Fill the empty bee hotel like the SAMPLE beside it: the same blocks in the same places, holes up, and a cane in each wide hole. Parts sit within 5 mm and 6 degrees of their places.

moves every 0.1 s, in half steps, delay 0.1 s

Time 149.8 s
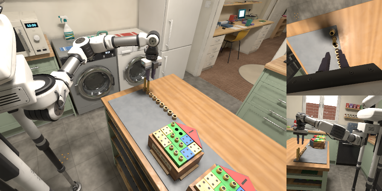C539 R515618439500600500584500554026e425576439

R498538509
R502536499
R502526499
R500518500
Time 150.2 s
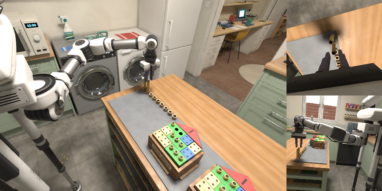C539 R515625441500600500584500554026e425579440

R500510500
hold
hold
hold
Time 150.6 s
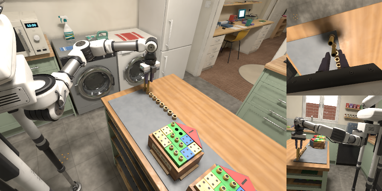C539 R515627441500600501584500554026e425580440

R500500500500500500481
hold
hold
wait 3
R500490500
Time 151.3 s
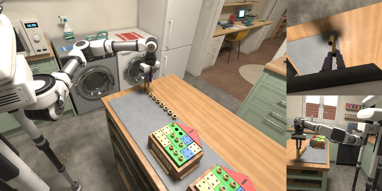C539 R515627441500600501584500554013e425580440

R500470500
R500440500
R499410498
R505390484
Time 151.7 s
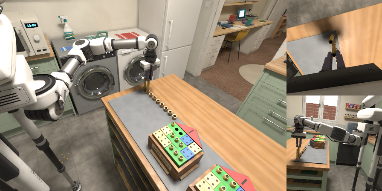C539 R515619441500600500584499554013e425575439

R511390459
R520406429
R527432404
R534460385
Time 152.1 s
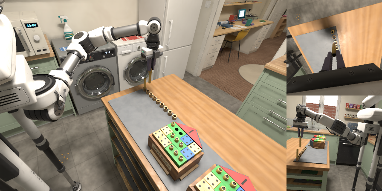C539 R518598431500600501584499554013e431564434

R536482378
R536494376
R536500376
R536502376
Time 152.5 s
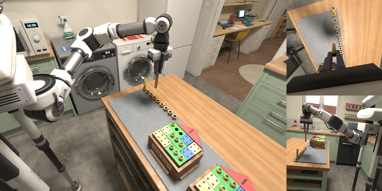C539 R525595407500600501584499554013e442561428

R536502376
R536500376
R536500376498502499500
R536500376
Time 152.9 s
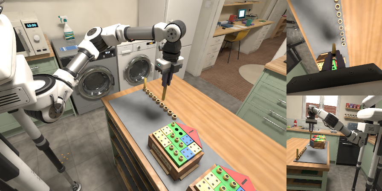C539 R533595381500600501584500554013e456558420

R536500378
R533500388500500500500e572506441
R529500401e568522448
R522510428e551524462
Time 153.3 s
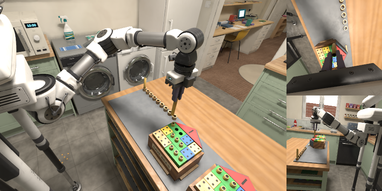C539 R540595358500600500584500554013e470559408

R512522457
R505530482
R502530493
R502524499
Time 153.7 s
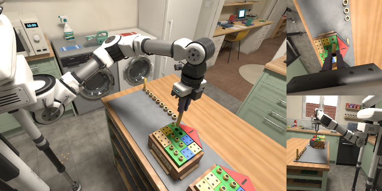C539 R542599349501600500584500554013e474562406

R500516500
R498508501
hold
hold
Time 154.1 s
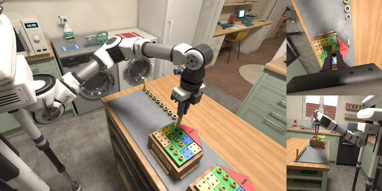C539 R542602349501600500584500554013e474563406

hold
R500502500
R500508500
R500512500
R500510500501500498500
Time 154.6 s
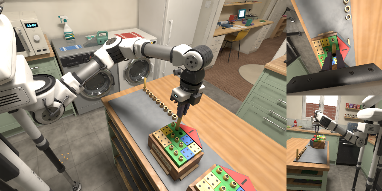C539 R542603349501600500584500554013e474564407

R500506500
hold
hold
hold
R498520501
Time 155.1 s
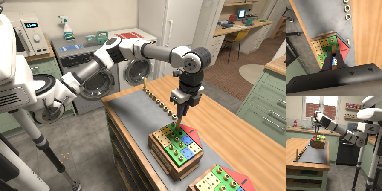C539 R542604349502600500584498554013e474564407

R498544499
R499568498
R500578500
R500572500
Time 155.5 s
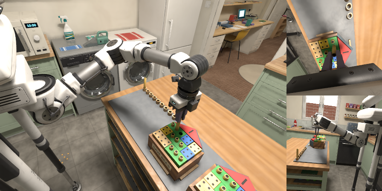C539 R542614349502600501584498554013e474569409

R501558502
R500534500
R500518500
hold
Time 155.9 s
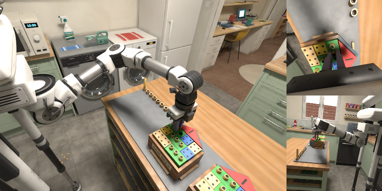C539 R542624349502600501584498554013e475572411

R500502500
hold
hold
R500500500500500500513
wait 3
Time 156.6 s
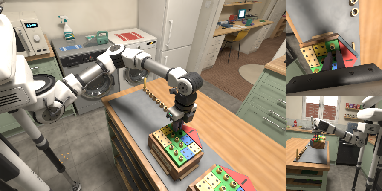C539 R542625349502600500584498554014e475572411

hold
hold
R500490500
R500472500
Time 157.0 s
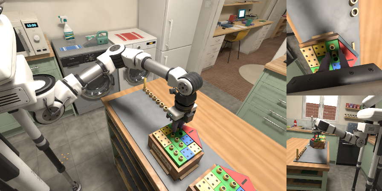C539 R542624349502600500584498554026e475572411

R496460507
R492464523
R485476553
R476490585
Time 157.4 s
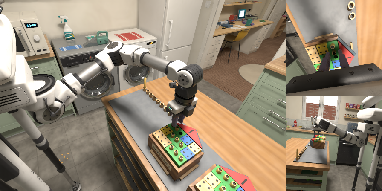C539 R540617354502600500584498553026e471569413

R467498610
R462500622
R459500625
R459500627501500502500
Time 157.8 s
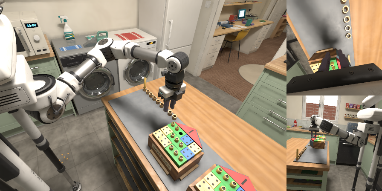C539 R533617378502600500584498554026e456571426

R459500627
R461500627
R461502627
R461500627
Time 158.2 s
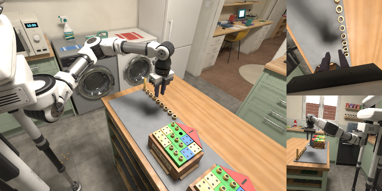C539 R524617403501600500584499553026e440573434

R461500627
R461500627
R461500627
R461500625501498502500
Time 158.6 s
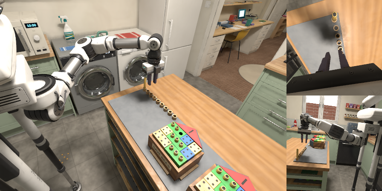C539 R516617429501600500584499553026e427576439

R465504611
R474510587
R482520558
R492532530
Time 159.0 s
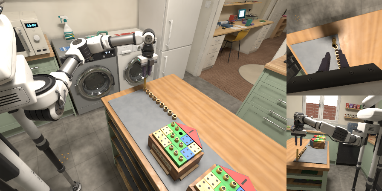C539 R510619447500600500584500554026e421578440

R497538511
R501536502
R499528498
R499518498
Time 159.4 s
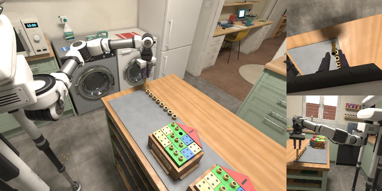C539 R510626449500600500584500554026e420582441

R502510499
hold
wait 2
R500498500500500500481
hold
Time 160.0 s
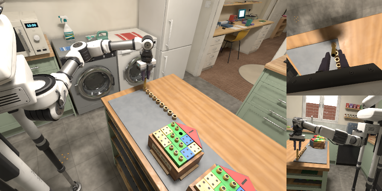C539 R510627449500600501584499554026e420582441

hold
hold
R500498500
R500482500
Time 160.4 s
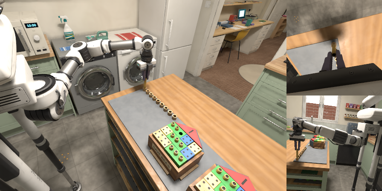C539 R510627449500600501584500554013e420582441

R500458500
R499424498
R500398494
R509388474
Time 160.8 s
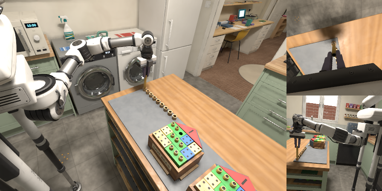C539 R510616449500600501584499554013e421575439

R518396449
R527420417
R535446393
R539472381
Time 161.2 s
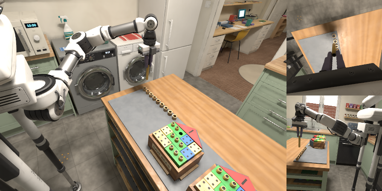C539 R514597436500600501584499554013e428566435

R541490379
R541500379
R540500377
R540500377
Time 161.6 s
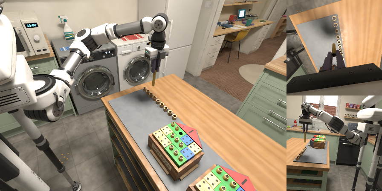C539 R522595412500600501584499554013e439562430

R541500379
R541500379
R541500379
R541500379
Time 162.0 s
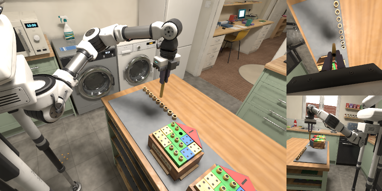C539 R531595387500600501584499554013e453559422

R541500379
R541500379
R539502380499502498500
R535502389
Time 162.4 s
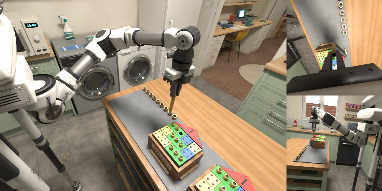C539 R539595363500600500584500554013e467558409

R532504405
R523514432
R513524460
R505530484498500501500
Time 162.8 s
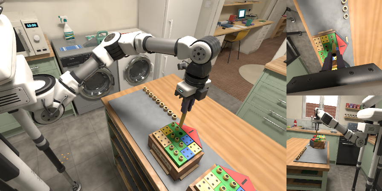C539 R545597345501600501584499554013e476558400

R503528495
R500522500
R501512502
hold
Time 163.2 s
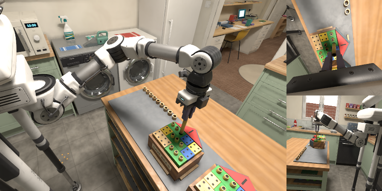C539 R546602344500600500585500553013e476560401

R500502500
hold
hold
hold
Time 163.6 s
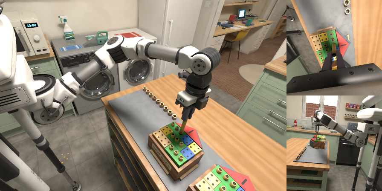C539 R546602344500600500585500553013e476560401

R500502500
R500506500501500498500
R500510500
R498510501
hold
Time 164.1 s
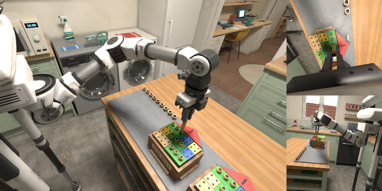C539 R546604344502600500585498553013e476561402

hold
hold
R500520500
R500544500
R500570500
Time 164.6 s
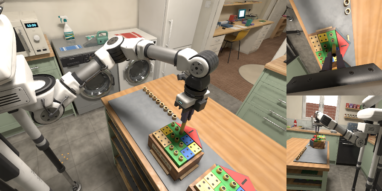C539 R545607344502600500585499553013e476563403

R502578499
R500572500
R500556500
R500536500
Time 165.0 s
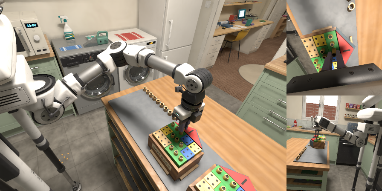C539 R546621344501600500585499553013e478569405

R500518500
R500506500
hold
hold
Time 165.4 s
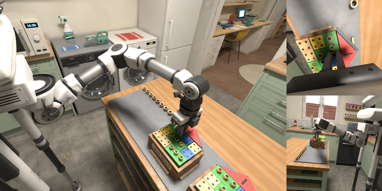C539 R546624344502600500585498553013e478569405

R500502500500500500517
hold
hold
hold
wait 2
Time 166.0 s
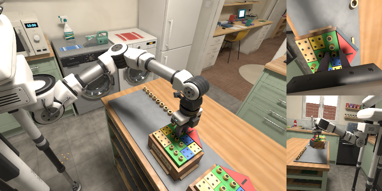C539 R546625344502600500585498553030e478570406

R500488500
R500468500
R500438500
R498412499
R494394494
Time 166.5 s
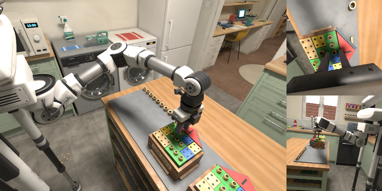C539 R546616344502600500585498553030e477565404

R488388489e498468480
R485394486e504480480
R483408484e502478479
R483430486
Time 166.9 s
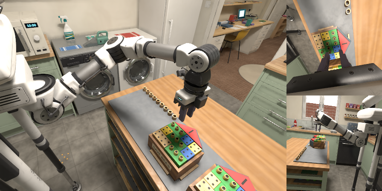C539 R543595342502600500585498553030e477559400

R486454490
R492474494
R497488497
R499494498
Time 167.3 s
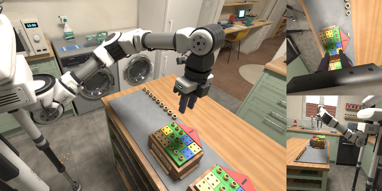C539 R541586340502600500585498553030e476556398

hold
hold
hold
hold
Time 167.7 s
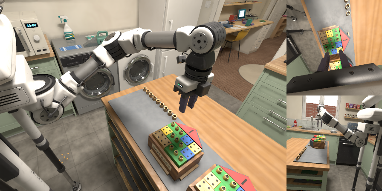C539 R541585340502600500585498553030e476556398

hold
hold
hold
hold
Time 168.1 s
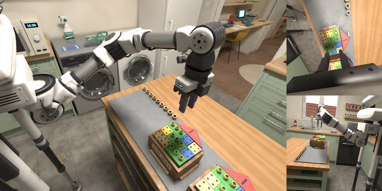C539 R541585340502600500585498553030e476556398

hold
hold
hold
hold
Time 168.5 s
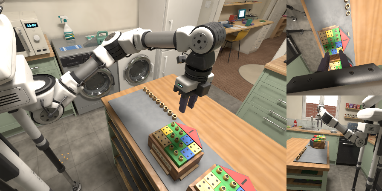C539 R541585340502600500585498553030e476556398

done
